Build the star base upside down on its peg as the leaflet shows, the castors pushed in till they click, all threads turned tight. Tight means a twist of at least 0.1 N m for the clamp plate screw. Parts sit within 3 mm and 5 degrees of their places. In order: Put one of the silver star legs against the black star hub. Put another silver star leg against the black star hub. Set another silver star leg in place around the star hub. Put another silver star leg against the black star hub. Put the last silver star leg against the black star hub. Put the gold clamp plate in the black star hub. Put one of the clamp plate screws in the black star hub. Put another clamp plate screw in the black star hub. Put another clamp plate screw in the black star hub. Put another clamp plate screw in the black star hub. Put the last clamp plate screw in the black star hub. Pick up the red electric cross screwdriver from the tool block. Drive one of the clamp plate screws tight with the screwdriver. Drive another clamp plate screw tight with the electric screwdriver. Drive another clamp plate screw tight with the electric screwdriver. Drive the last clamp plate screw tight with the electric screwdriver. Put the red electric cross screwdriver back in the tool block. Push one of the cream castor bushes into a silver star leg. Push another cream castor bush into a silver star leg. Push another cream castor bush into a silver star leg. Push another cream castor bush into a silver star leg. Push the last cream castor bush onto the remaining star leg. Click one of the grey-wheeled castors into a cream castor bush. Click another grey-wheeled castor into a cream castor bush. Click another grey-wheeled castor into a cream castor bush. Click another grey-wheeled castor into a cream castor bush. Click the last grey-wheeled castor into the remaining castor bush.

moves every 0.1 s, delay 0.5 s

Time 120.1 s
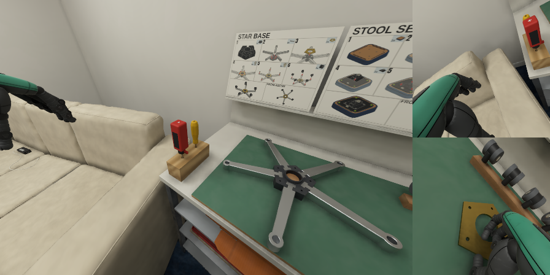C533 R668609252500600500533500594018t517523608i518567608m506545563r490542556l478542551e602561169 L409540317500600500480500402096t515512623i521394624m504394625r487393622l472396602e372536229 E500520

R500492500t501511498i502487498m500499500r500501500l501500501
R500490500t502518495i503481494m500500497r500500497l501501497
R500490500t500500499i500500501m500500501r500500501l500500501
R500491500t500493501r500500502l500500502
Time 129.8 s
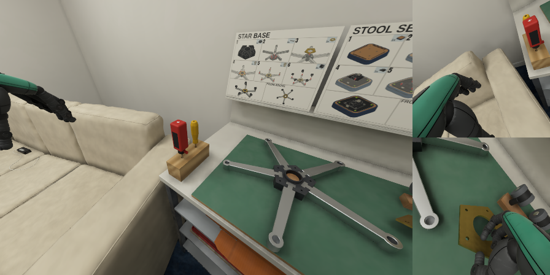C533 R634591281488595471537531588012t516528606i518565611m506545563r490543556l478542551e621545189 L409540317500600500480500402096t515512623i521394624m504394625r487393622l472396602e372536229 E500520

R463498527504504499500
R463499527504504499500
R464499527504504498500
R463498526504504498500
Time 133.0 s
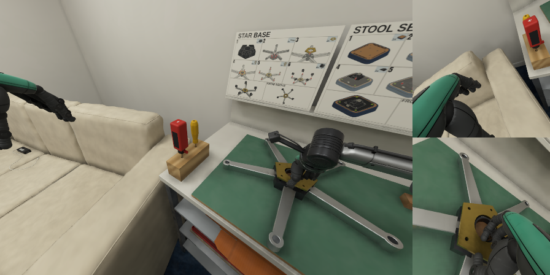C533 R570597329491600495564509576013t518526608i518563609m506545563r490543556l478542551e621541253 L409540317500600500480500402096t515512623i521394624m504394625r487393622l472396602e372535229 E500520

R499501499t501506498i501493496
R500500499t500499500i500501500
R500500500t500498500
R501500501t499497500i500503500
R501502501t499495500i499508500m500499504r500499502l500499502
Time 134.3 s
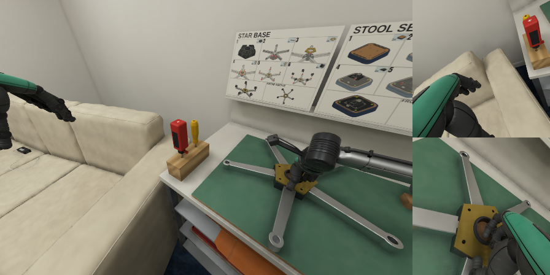C533 R571599329492600496564508576020t517522607i517571608m506543570r490541560l478539555e621542253 L409540317500600500480500402096t515512623i521394624m504394625r487393622l472396602e372536229 E500520

R499494498r500501501
R499490499r500501501l500500501
R500486500
R500483500
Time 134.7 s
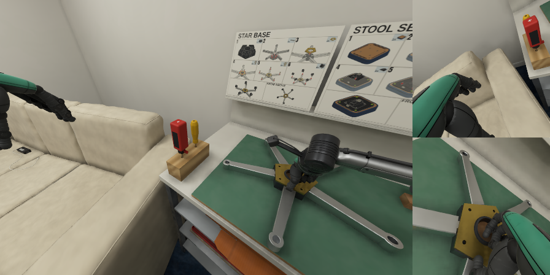C533 R571600330492600496564508576020t516522606i517571608m506543574r490539564l478539558e621542253 L409540317500600500480500402096t515512623i521394624m504394625r487393622l472396602e372536229 E500520

R500482500e500492500
R500482500
R500488500
hold
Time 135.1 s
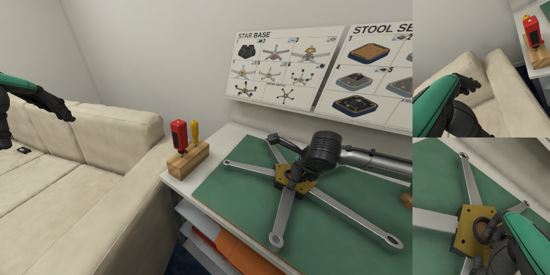C533 R570597329492600496564508576020t516522606i517571608m506543574r490540566l479539559e621542253 L409540317500600500480500402096t515512623i521394624m504394625r487393622l472396602e372536229 E500520

hold
hold
R501501492501500499500
R502502484502500497500
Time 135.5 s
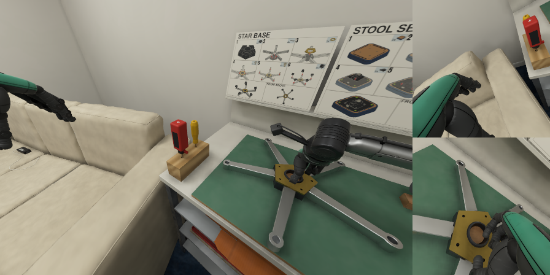C533 R570590329492600496564508576020t516522606i517571608m506543574r490540566l478539560e621539253 L409540317500600500480500402096t515512623i521394624m504394625r487393622l472396602e372536229 E500520

R503503480502500496500
R503503480501500497500
R503503481501500497500
R502502483501500497500
R501501490
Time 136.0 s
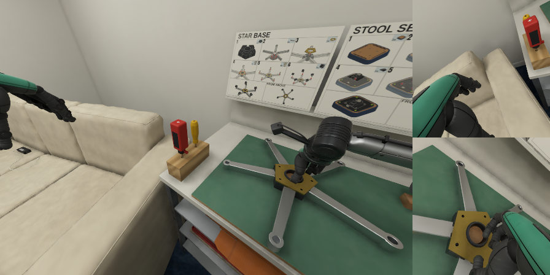C533 R571590328493600497564507576020t516522606i517571608m506543574r490540566l478539560e622539252 L409540317500600500480500402096t515512623i521394624m504394625r487393622l472396602e372536229 E500520

R501500496500500499500
R500500500
hold
hold
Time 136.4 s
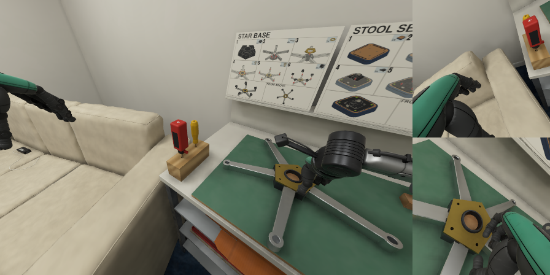C533 R572591320498600499564502577020t516522606i517571608m506543574r490540566l478539560e624540246 L409540317500600500480500402096t515512623i521394624m504394625r487393622l472396602e372536229 E500520

Rt513507503i499509504m500500506r500500501
Rt537525501i500529510m498510531r499500517l501499506
Rt548544490i502553502m497553551r496527548l496508530
Rt538558475i508558487m498597530r492578547l488543544
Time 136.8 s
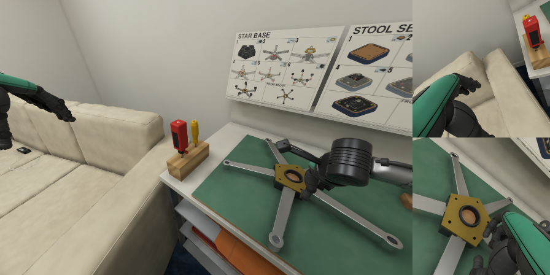C533 R573592317500600500564500577020t516522606i517571608m506543574r490540566l478539560e625541245 L409540317500600500480500402096t515512623i521394624m504394625r487393622l472396602e372536229 E500520

Rt509560466i508542481m500599497r493598517l477575524
Rt492542474i508517489r496576488l483572500
Rt489521486i504504496m501513492r500534482l493537490
R500500499t494502500i499490509m500494505l500511492
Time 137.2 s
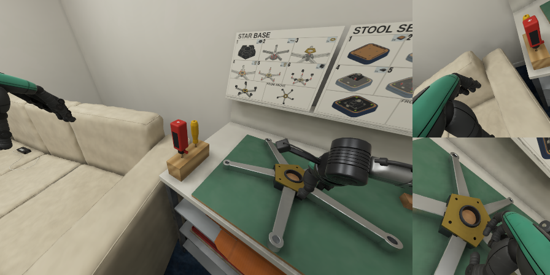C533 R573592317500600500564500577019t530528610i516582613m506543583r490539569l479539561e624541245 L409540317500600500480500402096t515512623i521394624m504394625r487393622l472396602e372536229 E500520

Rt497486510i492462524m499457520r501482512l501494503
Rt488472514i491431527m500414501r504429514l507462511
Rt476460509i495419514m502408465r506404480l516430492
Rt468457497m503439453r506424454l517434468
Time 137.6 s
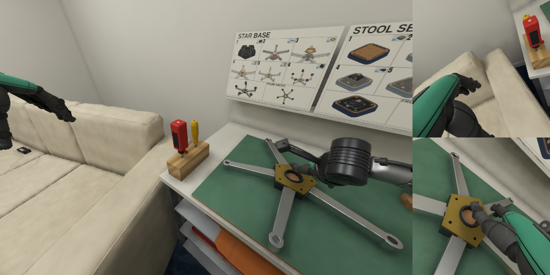C533 R573592317500600500564500577032t566596578i524640600m504647608r482631609l459605599e624541245 L409540317500600500480500402096t515512623i521394624m504394625r487393622l472396602e372536229 E500520

Rt475471494i501472496m502480466r503467451l507462460
Rt485483495r501495476l505491472
Rt495495497i500497499m500499494
R500500500t497498497m500500495r500500497l501500495
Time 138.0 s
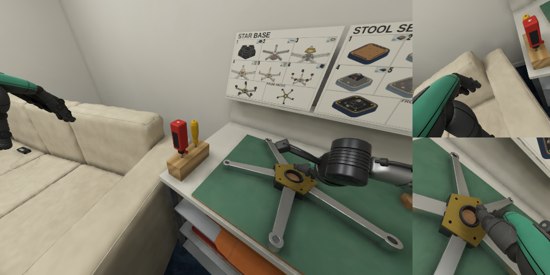C533 R573592317500600500564500577001t556589585i518606623m503604626r484616617l461605598e624541245 L409540317500600500480500402096t515512623i521394624m504394625r487393622l472396602e372536229 E500520

R500505500t498498498i500498500
R500510500i500498500r500500499
R500511500i500499500
R500509500i500499500
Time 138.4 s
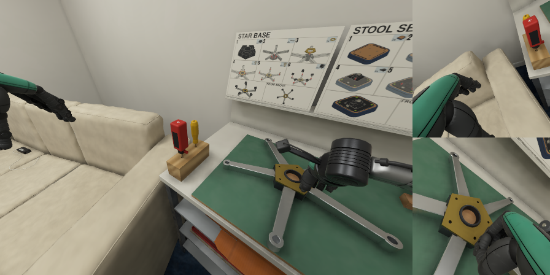C533 R573592317500600500564500577000t525548584i517551626m506544579r490540569l477539564e624541245 L409540317500600500480500402096t515512623i521394624m504394625r487393622l472396602e372536229 E500520

R500507500
R501507500
R501504501
R502501503
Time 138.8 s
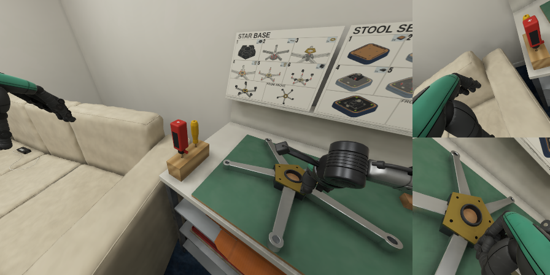C533 R573594317500600500564500577000t522545581i517548625m506544574r490540566l478539560e624541245 L409540317500600500480500402096t515512623i521394624m504394625r487393622l472396602e372536229 E500520

R503500503
R503500503
R503499503i500502501
R502499504
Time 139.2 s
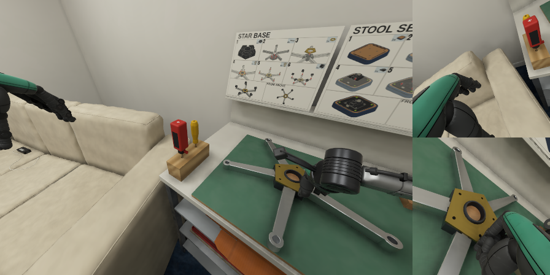C533 R573598317500600500564500577000t521544581i517547624m506544574r490540566l478539559e624542245 L409540317500600500480500402096t515512623i521394624m504394625r487393622l472396602e372536229 E500520

hold
Ri499506502
hold
Ri498508503
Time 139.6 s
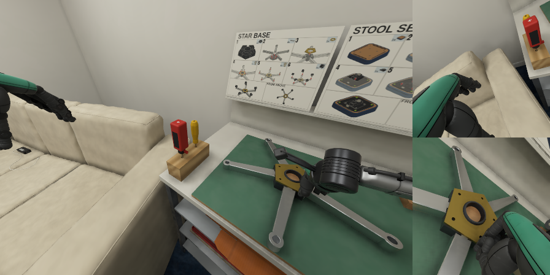C533 R574598319500600500564500577000t521544581i518546624m506544574r490540566l478539559e624542245 L409540317500600500480500402096t515512623i521394624m504394625r487393622l472396602e372536229 E500520

hold
R502500502i498509503
Ri498509503
R502500503i498510503
Ri498511503
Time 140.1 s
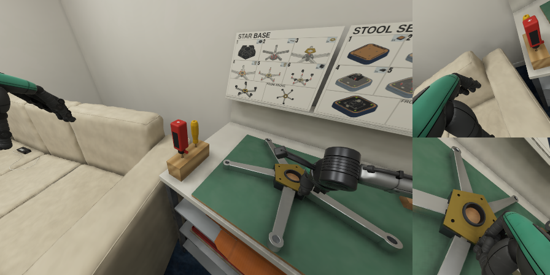C533 R574598319500600500564501577000t521544581i518543623m506544574r490540566l478539559e624542245 L409540317500600500480500402096t515512623i521394624m504394625r487393622l472396602e372536229 E500520

Ri498512504
Ri498511503
R502499503
Ri498512503
R503499504
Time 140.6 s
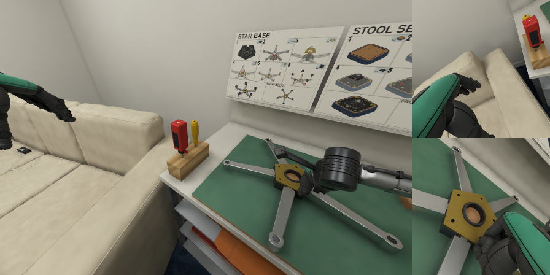C533 R574598320500600500564501577000t521544581i518544623m506544574r490540566l478539559e624542246 L409540317500600500480500402096t515512623i521394624m504394625r487393622l472396602e372536229 E500520

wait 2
R501495502
R500489501
R500482501i498513504
R500480500i498513503
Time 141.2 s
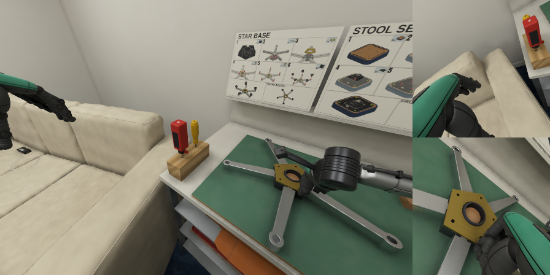C533 R574598320499600499564501577000t521544580i518544623m506544574r490540566l478539559e624542246 L409540317500600500480500402096t515512623i521394624m504394625r487393622l472396602e372536229 E500520

R500486499i500501500
Ri501494498
Ri501493498
hold
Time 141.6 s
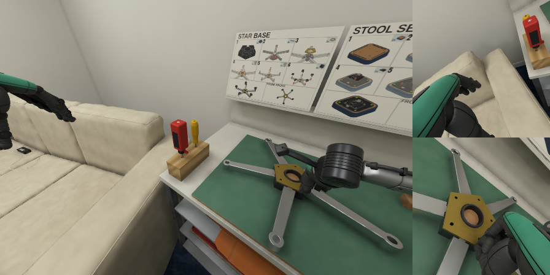C533 R574595320500600500564500577000t521544581i517550625m506544574r490540566l478539559e624542245 L409540317500600500480500402096t515512623i521394624m504394625r487393622l472396602e372536229 E500520

Ri500502501
Ri500502501 B501499494
Ri500501500 B502496482
B503493468
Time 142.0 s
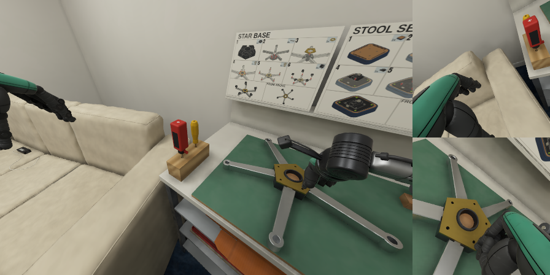C533 R574590319500600500564500577000t521544581i517548625m506544574r490540566l478539559e625541245 L409540317500600500480500402096t515512623i521394624m504394625r487393622l472396602e372536229 E500520

B504491457
B505489447
B506487438
B506485430
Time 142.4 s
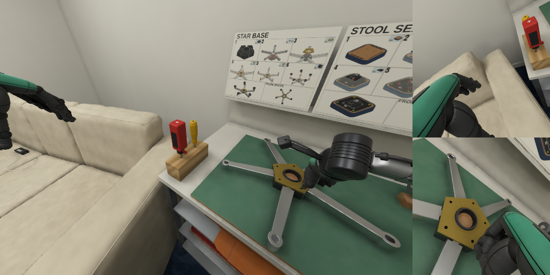C533 R574590319500600500564500577000t521544581i517548625m506544574r490540566l478539559e624541246 L409540317501600500480500402096t515512623i521394624m504394625r487393622l472396602e372536228 E500520

B506484426
B507484424
B507484425
B507484428
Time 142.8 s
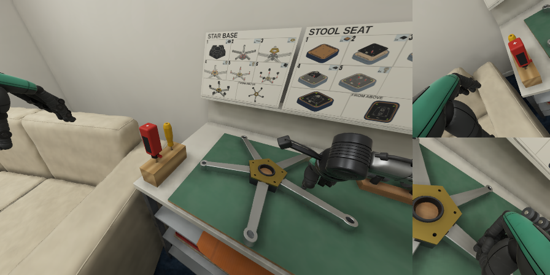C533 R574590319500600500564500577000t521544580i518546624m506544574r490540566l478539559e623541248 L409540317501600500480500402096t515512623i521394624m504394625r487393622l472396602e371536225 E500520

B506485433
B505487440
B505490450
B504492461
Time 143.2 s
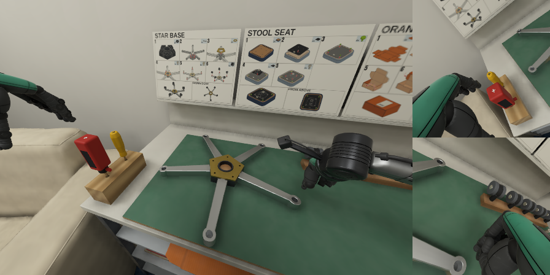C533 R574591319500600500564500577000t521544580i518546624m506544574r490540566l478539559e622541248 L409540317500600500480500402096t515512623i521394624m504394625r487393622l472396602e370536224 E500520

B503494474
R499499500 B501497487
hold
hold
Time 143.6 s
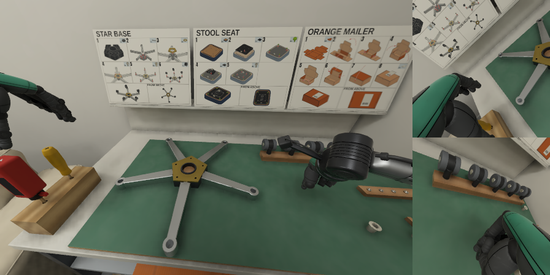C533 R574591319499600500564501577000t521544580i518546624m506544574r490540566l478539559e623541247 L409540317500600499480499402096t515512623i521394624m504394625r487393622l472396602e370535226 E500520

hold
hold
hold
hold
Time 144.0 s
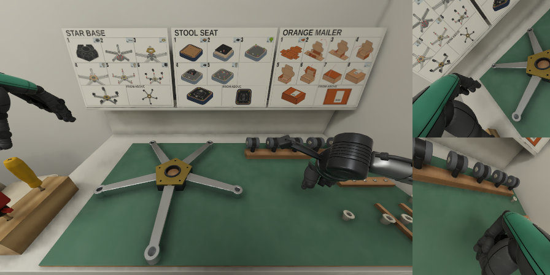C533 R574591319499600500564501577000t521544580i518546624m506544574r490540566l478539559e624541245 L409540317500600499480499402096t515512623i521394624m504394625r487393622l472396602e371535228 E500520

hold
Ri499503501
Rt499500511i498513504
Rt497490531i497533505
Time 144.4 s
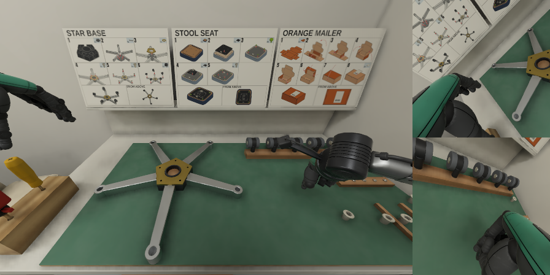C533 R574590319500600500564500577000t521544580i518546624m506544574r490540566l478539559e624541245 L409540317500600500480500402096t515512623i521394624m504394625r487393622l472396602e372536229 E500520

Rt495464543i497546502
Rt495448532i499548497l501500500
Rt497454513
hold
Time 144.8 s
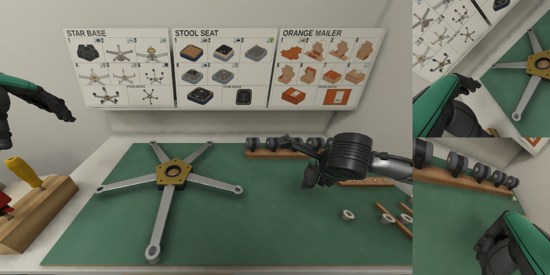C533 R574590320500600500564500577000t521544581i517547624m506544574r490540566l478539559e624541245 L409540317500600500480500402096t515512623i521394624m504394625r487393622l472396602e372536229 E500520

Rt499490498
hold
Rt499506501i500498501
R505500501500495500500t500513501i500492501
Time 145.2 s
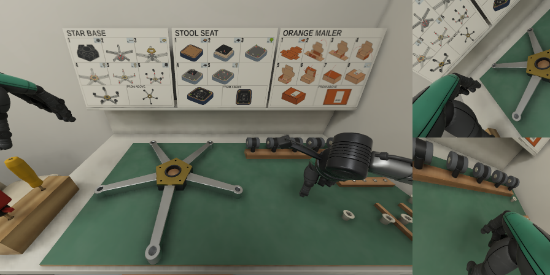C533 R574590319500600500564500577049t516505626i515595627m506544574r490540566l478539559e624541245 L409540317500600500480500402096t515512623i521394624m504394625r487393622l472396602e372536229 E500520

R510501503500489500500t500515500i500488501
R514501504500485500500t500512496i500488497
R515501505500483500500t500510490i500490492
R516502505500482500500t501511484i500489485
R516502505499482500500t501509486i501489485
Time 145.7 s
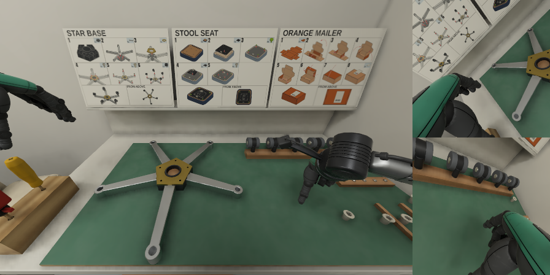C533 R574590319500600500564500577069t515490623i515603625m506544574r490540566l478539559e624541245 L409540317500600500480500402096t515512623i521394624m504394625r487393622l472396602e372536229 E500520

R516502505499482500500t501510491i501490490
R516502505500482501500t501511496i502490496
R517502505500482501500t501510499i501490499
R517502505500482500500t500504500i500498499
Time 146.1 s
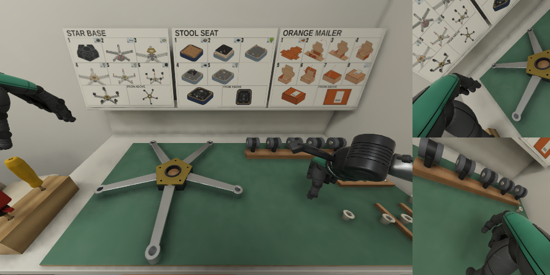C533 R579591321500600499547501588043t515507621i515587623m506544574r490540566l478539559e627541237 L409540317500600500480500402096t515512623i521394624m504394625r487393622l472396602e372536229 E500520

R516502505500482500500t500506498i501493497m500500498r500500498l501500498
R516502505500482500500t500497500i501496500m500499500r500501500l501500500
R516502505499482500500t501500500i500496501m500500501r500501500
R516502505499482500500t501501501m500500501r500500501l500500501
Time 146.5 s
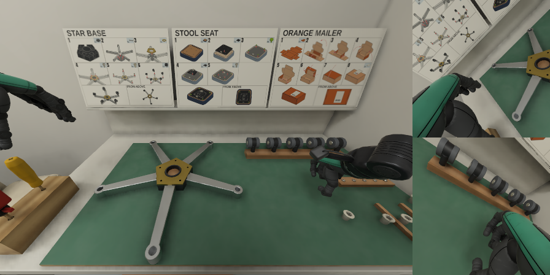C533 R586592324500600498522502598024t516520607i516574608m506544574r490540566l478539559e628541228 L409540317500600500480500402096t515512623i521394624m504394625r487393622l472396602e372536229 E500520

R516502505500482500500
R516502506500481500500t500504498i501495498
R517501506500481500500t500511496i502488495m500500497r500500497l500501498
R517501505500482500500t500501500i500501500m500501500r500500499l501500500
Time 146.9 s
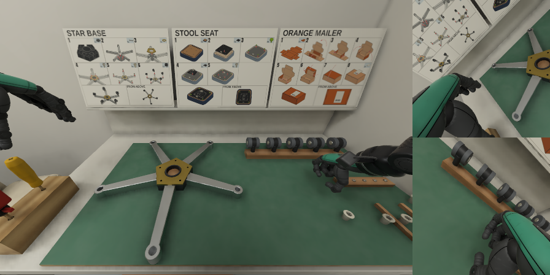C533 R593593326501600498495502600013t517527606i518566606m506544573r490540565l479539558e628541224 L409540317500600500480500402096t515512623i521394624m504394625r487393622l472396602e372536229 E500520

R516502505500482500500i499504502m500500501r500500501l500500501
R516502505499482500500t500495502m500500502r500500502l500500501
R516502505499482500500r500500501
R516502505500482499500i500501500
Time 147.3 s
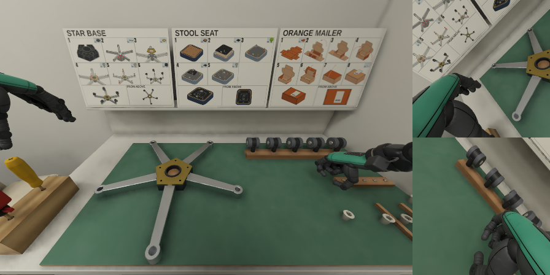C533 R600594329502600497468503595011t518528606i518565608m506543574r490540566l479539559e628541226 L409540317500600500480500402096t515512623i521394624m504394625r487393622l472396602e372536229 E500520

R516502505500481499500
R517502505499481500500
R517502506499482500500e494499524
R516502506500482500500e493498525
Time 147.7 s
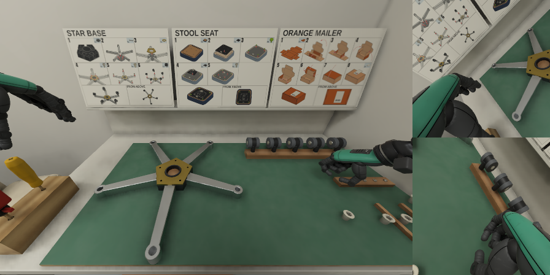C533 R608595331502600497444504583009t518530606i518564608m506544574r490540566l478539560e628542230 L409540317500600500480500402096t515512623i521394624m504394625r487393622l472396602e372536229 E500520

R516503505500482500500
R515507505499483499500
R511511504499487499500
R507515502500491500500
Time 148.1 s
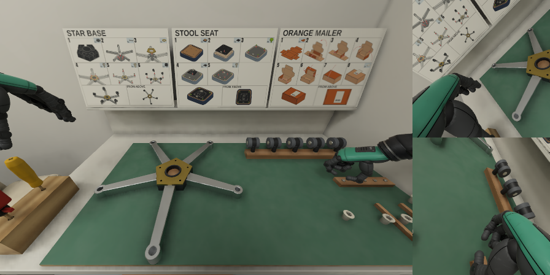C533 R615596333503600497423504564010t518529606i518565608m506544574r490540566l478539559e626542239 L409540317500600500480500402096t515512623i521394624m504394625r487393622l472396602e372536229 E500520

R504511501
hold
R500500499500500499500
hold
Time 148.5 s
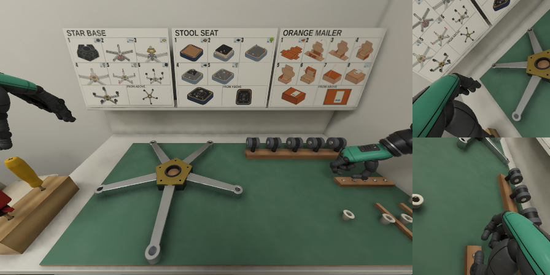C533 R622598336504600498409505541010t518529606i518565608m506544574r490540566l478539559e622542250 L409540317500600500480500402096t515512623i521394624m504394625r487393622l472396602e372536229 E500520

hold
hold
hold
R501499500
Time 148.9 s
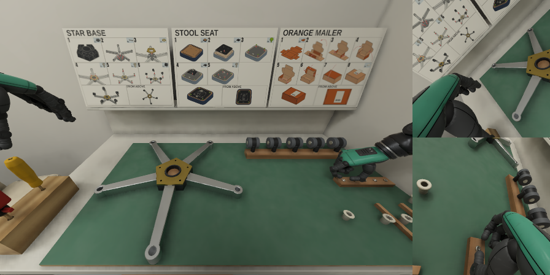C533 R624602337504600498406505534010t518529606i518565608m506544574r490540566l478539559e620544254 L409540317500600500480500402096t515512623i521394624m504394625r487393622l472396602e372536229 E500520

R502499500
R501500500
hold
hold
hold
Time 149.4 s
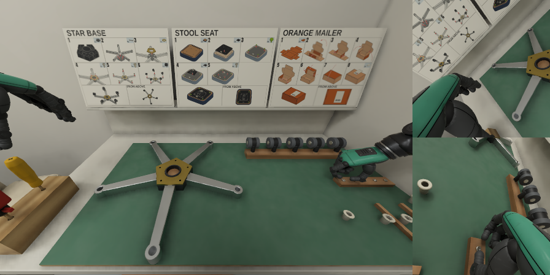C533 R624602336505600498406505534010t518529606i518565608m506544574r490540566l478539559e621544254 L409540317500600500480500402096t515512623i521394624m504394625r487393622l472396602e372536229 E500520

R499503501
R498506501
R498507501
R499506501
R499506500
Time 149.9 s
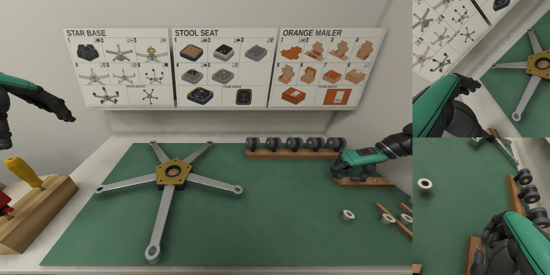C533 R624602336505600498406505534010t518529606i518565608m506544574r490540566l478539559e620544254 L409540317500600500480500402096t515512623i521394624m504394625r487393622l472396602e372536229 E500520

R499505500
R500505499
R501504499
hold
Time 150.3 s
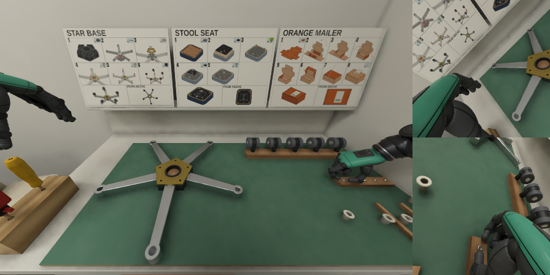C533 R623605337505600498406505534010t518529606i518565608m506544574r490540566l478539559e620545255 L409540317500600500480500402096t515512623i521394624m504394625r487393622l472396602e372536229 E500520

Ri499502503
Rt500503500i500500502
Rt500505500i500497502
hold
hold
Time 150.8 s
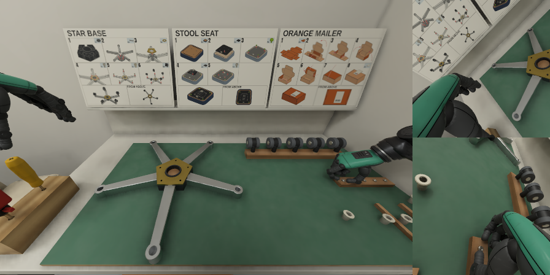C533 R623606337505600499406505534010t518529606i518564606m506544574r490540566l478539559e620545255 L409540317500600500480500402096t515512623i521394624m504394625r487393622l472396602e372536229 E500520

Rt500498500i500497501
Ri500496501
hold
Ri500497501
Ri500497501
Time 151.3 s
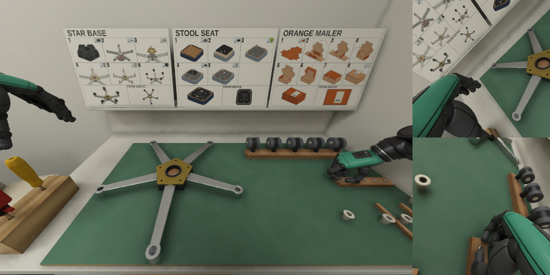C533 R623605337504600499406505534005t517532607i518562607m506543574r490540566l478539559e620545255 L409540317501600500480500402096t515512623i521394624m504394625r487393622l472396602e372536229 E500520

Ri500497501
Ri500497501
Ri500497501
Ri500496501
hold
Ri500496501
Ri500497501
Rt500501500i500501501
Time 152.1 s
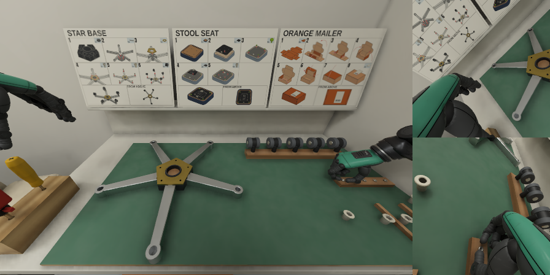C533 R623605337504600499406505534005t517530606i519557607m506543574r490540566l478539559e620545255 L409540317501600500480500402096t515512623i521394624m504394625r487393622l472396602e372536229 E500520

Rt500504499i500499500m500500499r500500499
Rt500506498i500498499m500500497r500500497l501500497
Rt501506497i501496498
Rm500500497r500500497
Ri501495498m500500497r500500497l501501498
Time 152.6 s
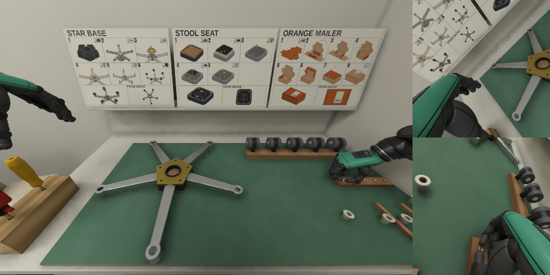C533 R623605337504600499406505534003t517530606i519553606m506543574r490540566l478539559e620545255 L409540317500600500480500402096t515512623i521394624m504394625r487393622l472396602e372536229 E500520

Rm500500497l501501498
Rm500500497r500500497l500500498
Rm500500497r500500497l500500498
R500501499
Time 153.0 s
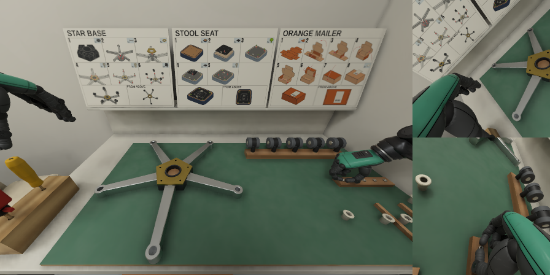C533 R623605337505600499406505534001t517533607i519554606m506544572r490540564l479539557e620545255 L409540317500600500480500402096t515512623i521394624m504394625r487393622l472396602e372536229 E500520

R500497499m500500497r500501497l500501498
R500494500
R500491500t499503498i501493497m500500497l500501498
R500487500
